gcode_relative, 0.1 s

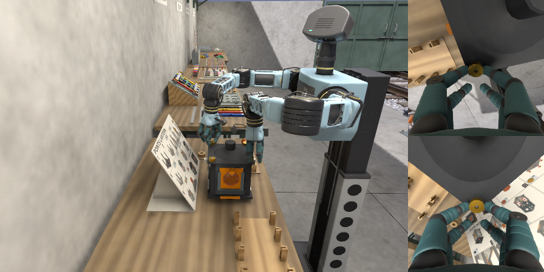R 496 -28 198, 5 -6 -100, 73 68 0, 22, tips 18 -17 131, 19 20 131, -19 16 130, -19 -17 130. L 319 139 198, -8 2 -100, -28 -96 0, 21, tips 18 18 131, 19 -19 131, -19 -15 131, -19 15 131. Base. Camera 492 1059 676, 2 -92 -39, -100 -2 0

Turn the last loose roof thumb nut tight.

T1 G91 G1 X-3.4 Y-0.9 Z0.0 A0.0 B0.0 C-12.2 S3.8
T1 M100 (thumb) -0.1 3.8 -1.8
T1 M100 (index) 0.0 -5.8 -2.7
T1 M100 (middle) 0.0 -5.3 -2.5
T1 M100 (ring) 0.0 5.5 -2.5
T2 G91 G1 X2.9 Y3.0 Z-0.1 A0.0 B0.0 C-12.5 S3.4
T2 M100 (thumb) 0.0 -3.6 -1.7
T2 M100 (index) 0.0 5.4 -2.6
T2 M100 (middle) 0.0 4.8 -2.6
T2 M100 (ring) 0.0 -4.8 -2.6
